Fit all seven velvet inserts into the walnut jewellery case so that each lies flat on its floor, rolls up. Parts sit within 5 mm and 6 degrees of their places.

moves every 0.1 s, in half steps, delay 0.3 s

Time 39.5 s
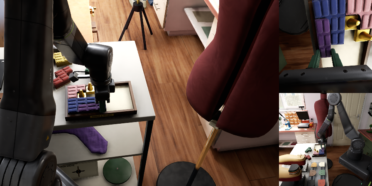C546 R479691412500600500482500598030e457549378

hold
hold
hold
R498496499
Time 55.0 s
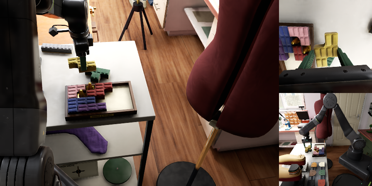C546 R459676451500600500472500596064e444554385

R580498428498506499500
R580498431501506498500
R576502433501506498500
R563504443500506500500
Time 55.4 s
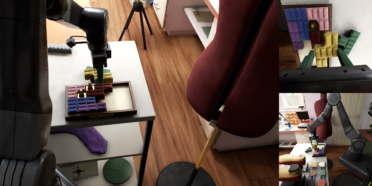C546 R477676436500600500477500597064e453549378

R546508457
R525514476498502499500
R509516489
R503516497
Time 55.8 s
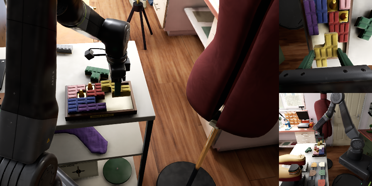C546 R493677422499600501481499598064e461547372

R501512498
R498508499
R498504499
hold
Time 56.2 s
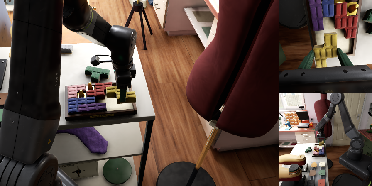C546 R496680419500600500482500598064e464548373

hold
hold
hold
hold
R498500499
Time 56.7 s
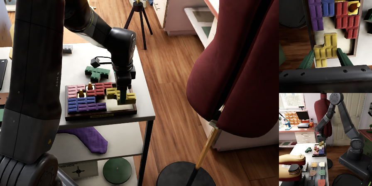C546 R496682419500600500482500598064e464549374

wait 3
R498500496
R498504496500502500500
R500512497
R500516497
R498514499
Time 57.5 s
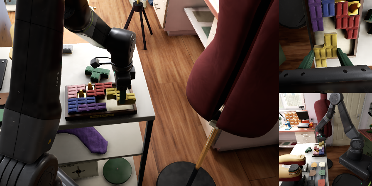C546 R496682419500600500482500598064e464549374

R496510502
R490506500500498500500
R483504496
R484512494
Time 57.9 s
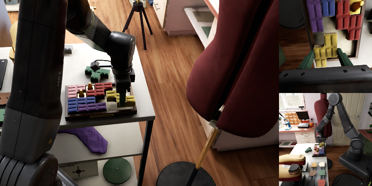C546 R496685419500600500483500599064e465550377

R484522494
R471520491
R459508487502502501500
R468504489
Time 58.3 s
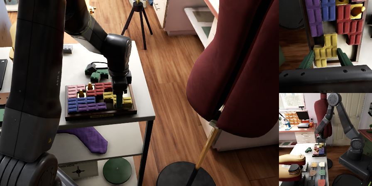C546 R493688419500600500482500598064e464551378

R487506494
hold
hold
hold
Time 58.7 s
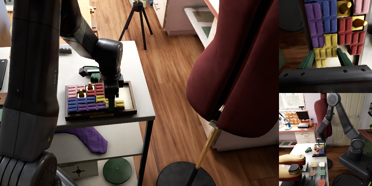C546 R486690417500600500483500599064e461551380

R498498499501500498513
hold
R500500497500500500500
R501500498
hold
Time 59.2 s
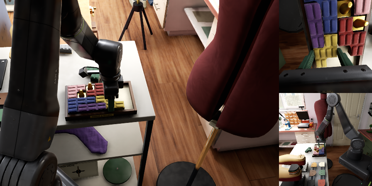C546 R486691417500600500483500599064e460551380

hold
R498490499
R497474500
R493464512500504500500
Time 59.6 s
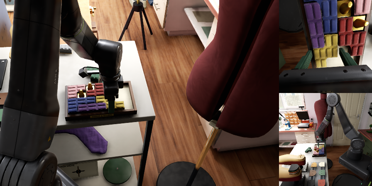C546 R486691417500600500483500599077e461552380

R485462534500510500500
R475470562500516500500
R466486586500520500500
R457498599500524500500
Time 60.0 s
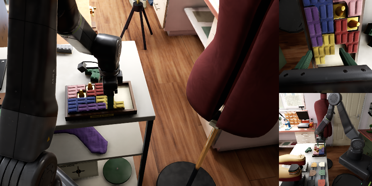C546 R485686419500600500485500599077e459549377

R456500604500526500500
R458498598500524500500
R463500589502522501500
R471504567502518501500
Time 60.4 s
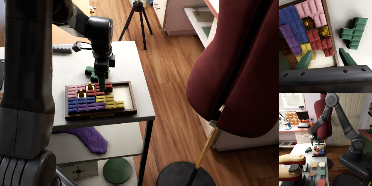C546 R477683439500600500502500600077e455553383

R484510538500510500500
R494512516
R497512503503502500500
R498506499
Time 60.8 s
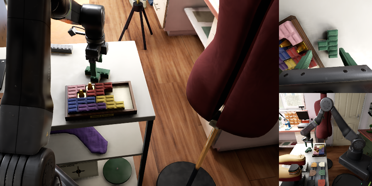C546 R470684456500600499516501599077e450560392

hold
hold
R503510497
R503522497500498500500
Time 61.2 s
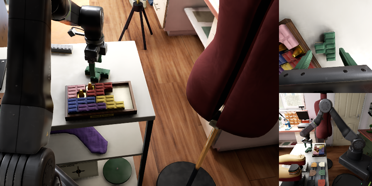C546 R469686458500600500518500598077e450562395

R501524496
R500518497
R500512497
R500508497
R500504497
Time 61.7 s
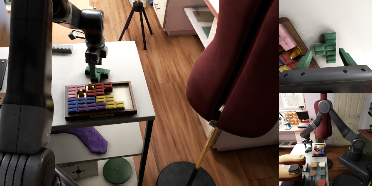C546 R470690458500600500517500599077e450564397

hold
R501498498
hold
hold
